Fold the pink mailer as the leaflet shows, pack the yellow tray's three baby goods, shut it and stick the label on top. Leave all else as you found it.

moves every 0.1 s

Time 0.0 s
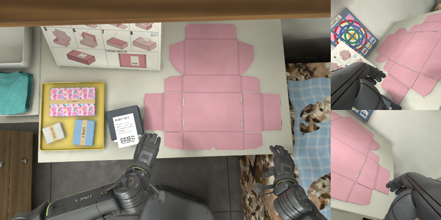C583 R590708233500600500533500594081t513490603i518589604m503590605r489590602l476588586e631656153 L491695241500600500467500406081t513510603i518411604m503410605r489410602l476412586e413656191

R500499499 L500499499
B502497504
B508488514
B516477527
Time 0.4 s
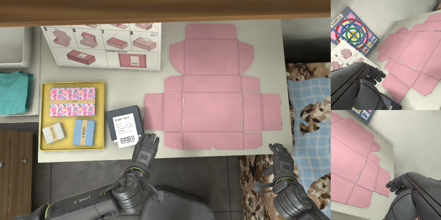C583 R589708235500600500532500595081t513490603i518589604m503590605r489590602l476588586e633656155 L490695241500600500469500405081t513510603i518411604m503410605r489410602l476412586e414656189

B524466540
B531458550
B535452557
B537450560
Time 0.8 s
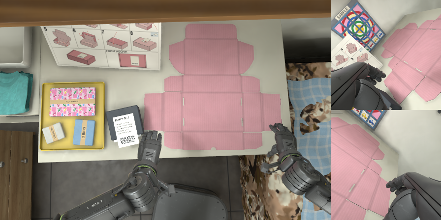C583 R592708253500600500516500599081t513490603i518589604m503590605r489590602l476588586e645656178 L494695243500600500484500401081t513510603i518411604m503410605r489410602l476412586e424656181

B536451559
B534455555
B529461548
B523469537
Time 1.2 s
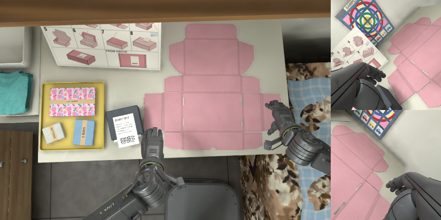C583 R591708270500600500502500600081t513490603i518589604m503590605r489590602l476588586e656656206 L496695246500600500498500400081t513510603i518411604m503410605r489410602l476412586e437656173

B514479524
B506490511
hold
hold
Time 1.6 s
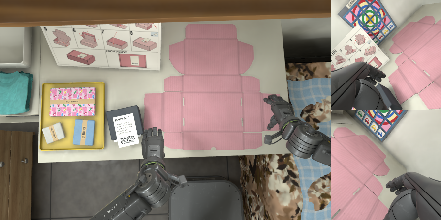C583 R590708274500600500497500600081t513490603i518589604m503590605r489590602l476588586e658656214 L496695246500600500503500400081t513510603i518411604m503410605r489410602l476412586e440657171

hold
hold
hold
R501500499
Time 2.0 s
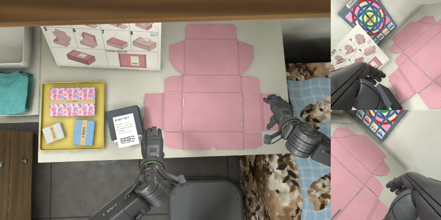C583 R590708274500600500497500600081t513490603i518589604m503590605r489590602l476588586e658656214 L496695246500600500503500400081t513510603i518411604m503410605r489410602l476412586e440656171

hold
hold
hold
hold
R501496499e499497501 L501496499e500496501
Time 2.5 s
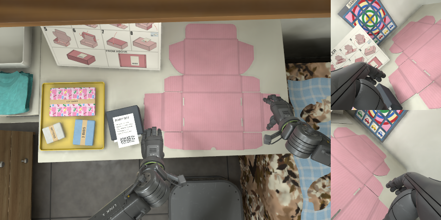C583 R590708274500600500497500600081t513490603i518589604m503590605r489590602l476588586e658656214 L496695246500600500503500400081t513510603i518411604m503410605r489410602l476412586e440656171

R500490499e499492501 L501490499e500491501
R500483499e499484501 L500483499e500483501
R500476499e499478501 L500476499e501477501
R501470499e499473500 L500470499e501473501
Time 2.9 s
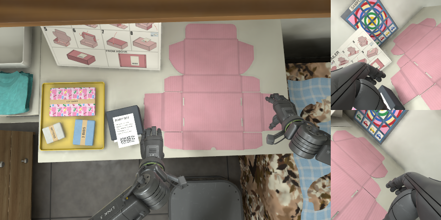C583 R590703274500600500497500600081t513490603i518589604m503590605r489590602l476588586e658651214 L496690246500600500503500400081t513510603i518411604m503410605r489410602l476412586e440651171

R501468499e500472499 L501468499e501472501
R501470499e500474500 L501470499e501473501
R501473499e499475500 L501473499e501474501
R500476499e499477501 L500476499e500476501
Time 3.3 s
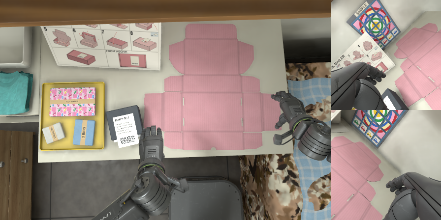C583 R590692274500600500497500600081t513490603i518589604m503590605r489590602l476588586e658642214 L496678246500600500503500400081t513510603i518411604m503410605r489410602l476412586e441642171

R500476499e499476501 L500476499e500475501
R500474499e499475501 L500474499e500474501
R501474499e500475501 L501474498e501473501
R501473499e500474500 L501473498e501473501
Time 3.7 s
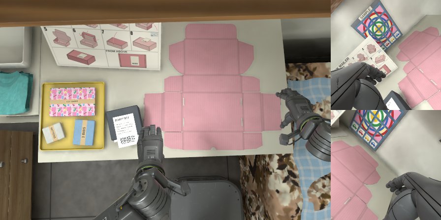C583 R590684274500600500497500600081t513490603i518589604m503590605r489590602l476588586e658633214 L496671246500600500503500400081t513510603i518411604m503410605r489410602l476412586e441633171

R501474499e500475501 L501474499e501474501
R501475499e499475501 L501474499e501474501
R500477499e499477501 L500476499e500475501
R500481499e499478502 L500481499e500477501
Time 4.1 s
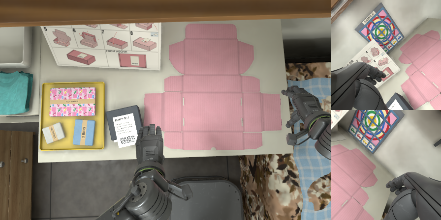C583 R590674274500600500497500600081t513490603i518589604m503590605r489590602l476588586e658624214 L496661246500600500503500400081t513510603i518411604m503410605r489410602l476412586e441624171

R500487498e499485502 L500488499e500484501
hold
L501498499
R501499499
hold
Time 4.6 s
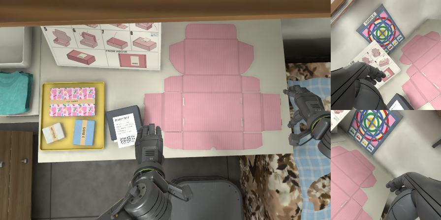C583 R590672274500600500497500600081t513490603i518589604m503590605r489590602l476588586e658620214 L496659246500600500503500400081t513510603i518411604m503410605r489410602l476412586e440620171

hold
R509516488499500500500 L506520497499500500500
R518532476498500500500 L511542495498500500500
R525545468 L516558494497500500500
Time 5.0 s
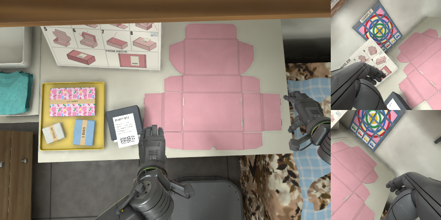C583 R593677271500600499497501600081t513490603i518589604m503590605r489590602l476588586e661622213 L497665246500600499503499400081t513510603i518411604m503410605r489410602l476412586e441621173

R527546466497500500500e526520484 L517561494e502516520
R527547466497500500500e524520484 L517561493498500500500e504520523
R525547466497500500500 L516562493498500500500e504524525
R524547466497500500500 L515562493497500500500e507526527
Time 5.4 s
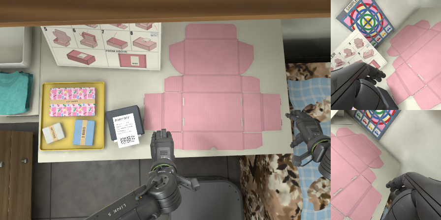C583 R603696258500600496497504600081t513490603i518589604m503590605r489590602l476588586e670630207 L504690244500600495503495400081t513510603i518411604m503410605r489410602l476412586e442628180

R525547466497500500500 L515562494497500500500
R525547467497500500500 L516561494
R524544468497500500500 L515557494498500500500e511530525
R517531477 L511539495
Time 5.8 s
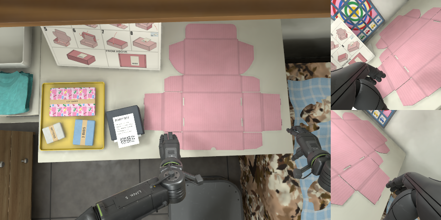C583 R612713247500600492497508600081t513490603i518589604m503590605r489590602l476588586e678639199 L509712242499600492503492400081t513510603i518411604m503410605r489410602l476412586e445637190

L505519497499500499500
hold
hold
hold
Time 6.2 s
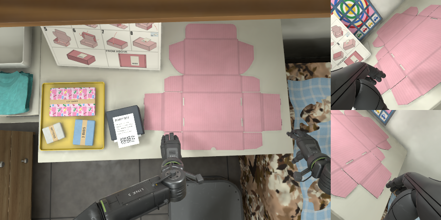C583 R613715245500600492497508600081t513490603i518589604m503590605r489590602l476588586e679641197 L510715242500600491503491400081t513510603i518411604m503410605r489410602l476412586e446640192

hold
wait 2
L499498499
R500499499
hold
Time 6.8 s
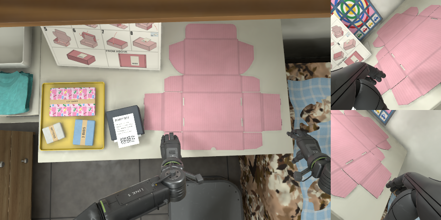C583 R613715245500600492497508600081t513490603i518589604m503590605r489590602l476588586e679641197 L510714242500600491503491400081t513510603i518411604m503410605r489410602l476412586e446640192

hold
hold
Lt515493502i501494498m500497500
Lt540468497i502483491m500486497r499494498l499499499
Lt550442483i503476485m500473490r498483492l497497498
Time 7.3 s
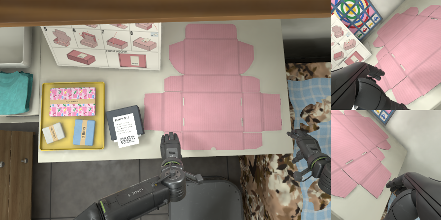C583 R613715245500600492497508600081t513490603i518589604m503590605r489590602l476588586e679641197 L510714242500600491503491400081t530502605i519405602m503406605r489409602l476412586e446640192

Lt532425466i504474480m500473488r497478488l494491493
Lt499432462m500476484r497477484l492486487
Li502492492m500487490r498487490l493488489
Lt484481489i501498497m500493493r499492492
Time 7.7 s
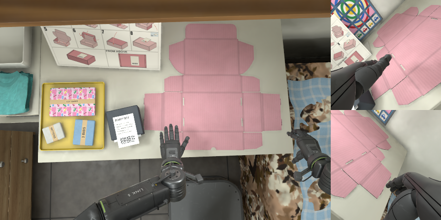C583 R613715245500600492497508600081t513490603i518589604m503590605r489590602l476588586e679641197 L510714242500600491503491400029t555418565i522380583m503373588r486382586l468401577e446640192

Lt491493497r499496496
Lt494496499l499497497
Rt515507502i501506498m500503500 Li500500499
Rt540533497i502517491m500513497r499506498l499501499 Ll500500499
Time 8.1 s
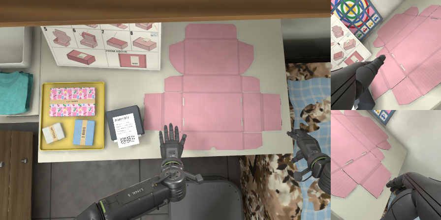C583 R613715245500600492497508600081t521493605i518592603m503592605r489590602l476588586e679641197 L510714242500600491503491400024t547413563i522383585m503372586r485378582l467398574e446640192

Rt550558483i503524485m500527490r498518492l497505497 Lt499499499i500499499l500500499
Rt532574466i504526480m500527488r497522488l493510492 Li500497496l499498498
Rt499567462m500524484r497522484l492513488
Rt484543475i502508492m500513490l493512487 Lt501500500
